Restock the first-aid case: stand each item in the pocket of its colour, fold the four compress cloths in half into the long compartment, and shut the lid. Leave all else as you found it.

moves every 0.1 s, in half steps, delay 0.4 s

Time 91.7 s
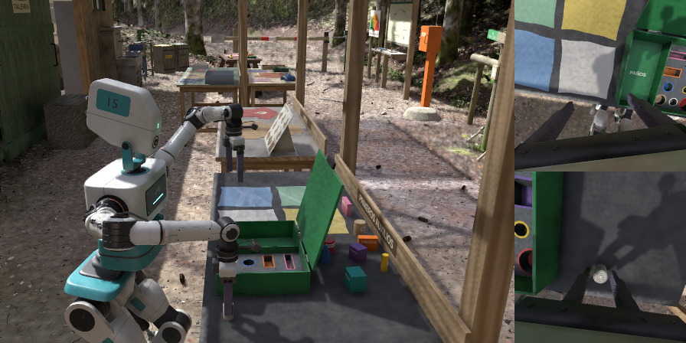C519 R479716558500600500505500400047e411637529 L479662708500600500535500406128e434614765

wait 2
R500500500500500500497
hold
R500500500500500500497
hold
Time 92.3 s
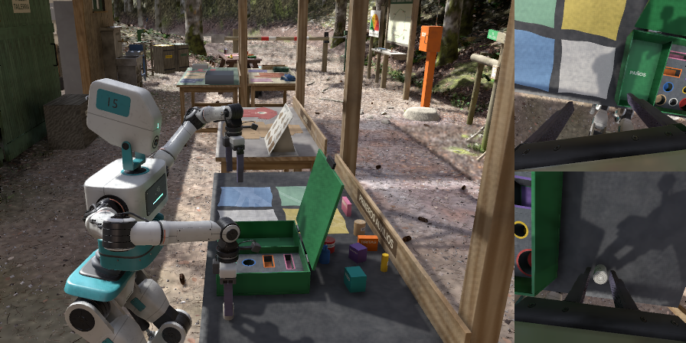C519 R479716558500600500505500400044e411637529 L479662708500600500535500406128e434614765

R500500500500500500497
hold
R500500500500500500497
hold
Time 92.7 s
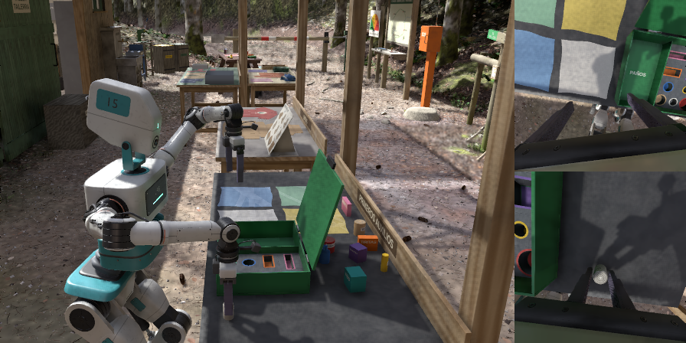C519 R479716558500600500505500400038e411637529 L479662708500600500535500406128e434614765

R500500500500500500497
hold
hold
hold
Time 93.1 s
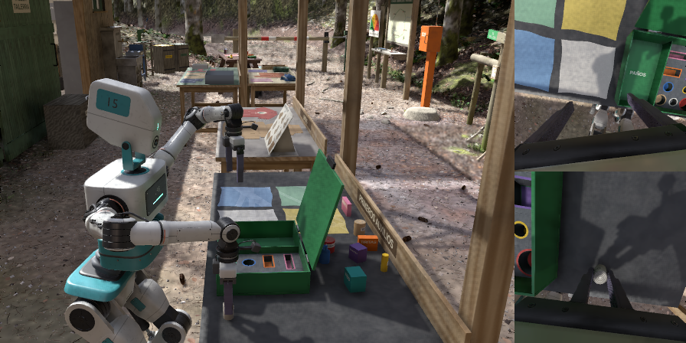C519 R479716558500600500505500400031e411637529 L479662708500600500535500406128e434614765

hold
R500466500
R500434500
R500422500
R500424502
R500426510
R498432526
R497456552500500502500e516470523
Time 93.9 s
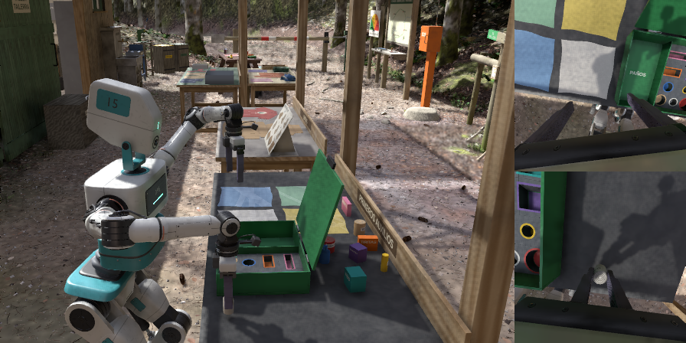C519 R479709558501600500505500400031e410635529 L479662708500600500535500406128e434614765

R497480579e525472529
R497494591e529478529
R497500591e531480532
R497502591e533480534
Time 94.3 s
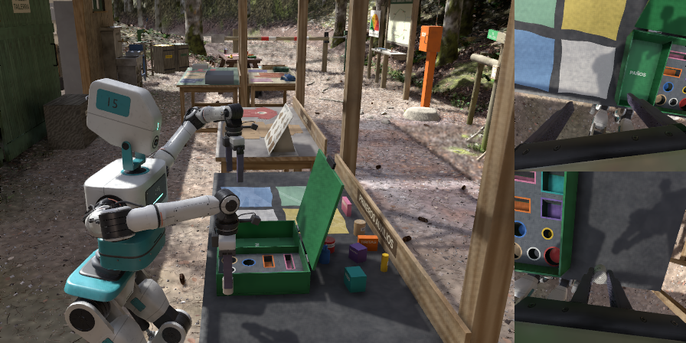C519 R479693561501600500505500400031e410630531 L479662708500600500535500406128e434614765

R497500591e534480538
R496500593
R496500593
R497504591
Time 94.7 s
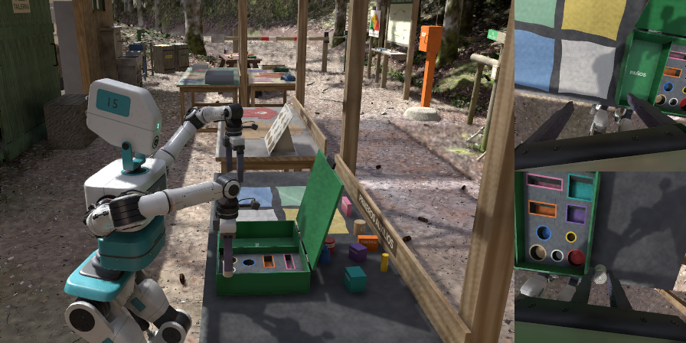C519 R478691579500600500505500400031e416625538 L479662708500600500535500406128e434615765

R498508585e532486548
R497522562
R497534538
R499544516
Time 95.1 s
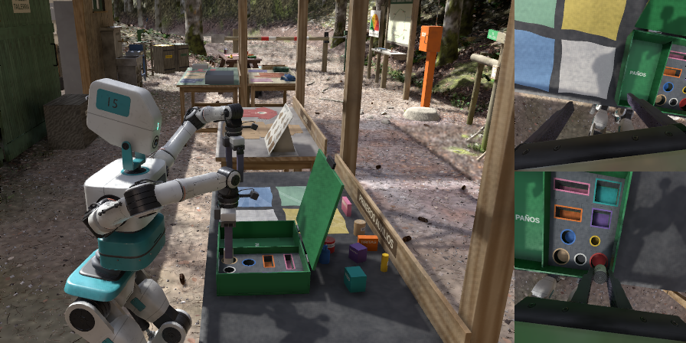C519 R478691600500600500505500400031e424621548 L479662708500600500535500406128e434614765

R499548504
R500548500
R500544500
R500526500
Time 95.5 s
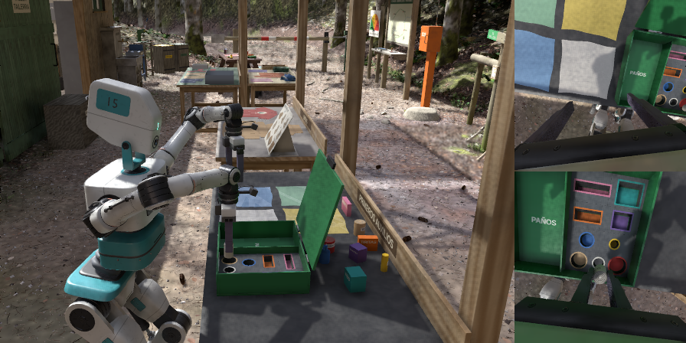C519 R477695614500600500505500400031e431620556 L479662708500600500535500406128e434614765

R500508500
hold
hold
R500504500
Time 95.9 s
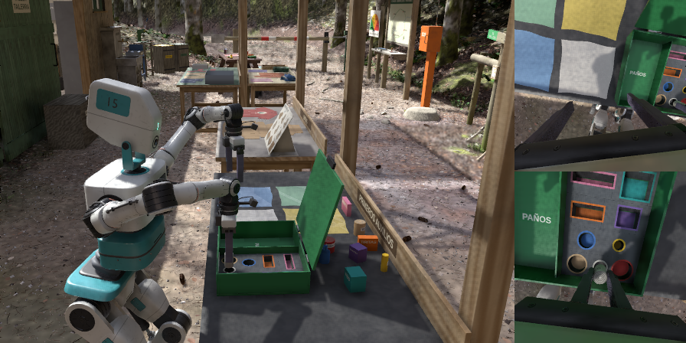C519 R477706615500600500505500400031e433624555 L479662708500600500535500406128e434614766

R502508500e499496504
R502510500
R502510500
R500512500
R500512500
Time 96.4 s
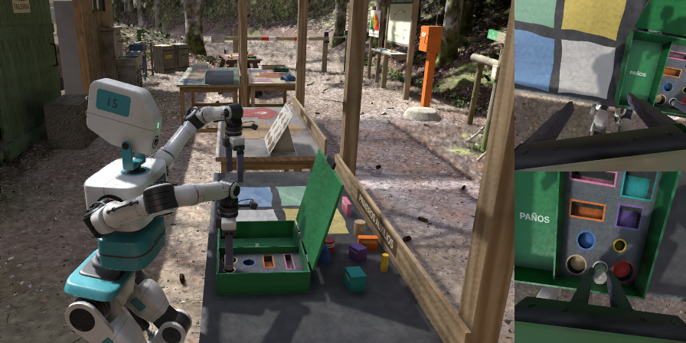C519 R477707615500600500505500400031e433625555 L479662708500600500535500406128e434614766

R500510500
R500510500
R500510500
R500510500500498498500
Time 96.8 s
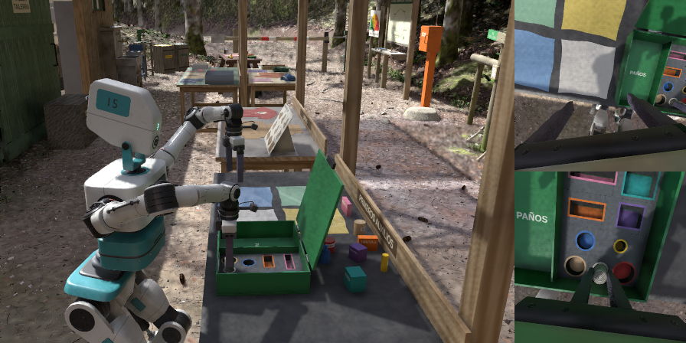C519 R477709615500600500505500400031e434625556 L479662708500600500535500406128e434615765

R500510500
R500510500
R500510500
R500510500
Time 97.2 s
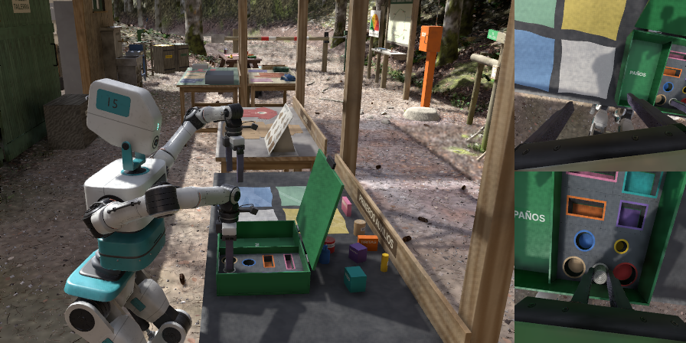C519 R477712615500600500505500400031e434626556 L479662708500600500535500406128e434615765

R500510500
R500510500
R500500500
hold
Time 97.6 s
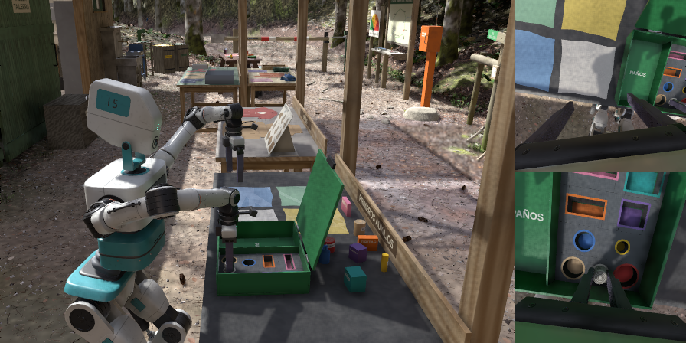C519 R477714615501600500506500400031e435627556 L479662708500600500535500406128e434615765

hold
hold
hold
hold
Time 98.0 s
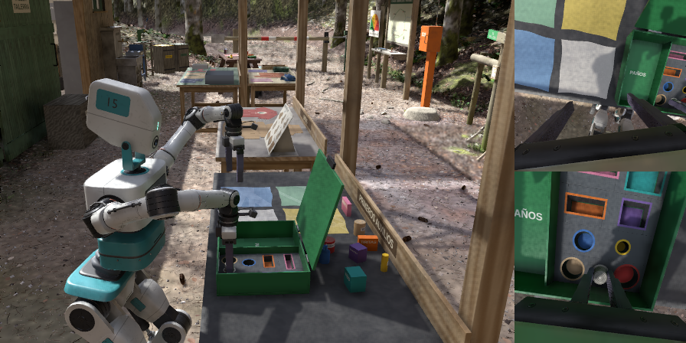C519 R477715614500600500506500400031e435627556 L479662708500600500535500406128e434615765

R500500500500500500509
hold
hold
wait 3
R500470500
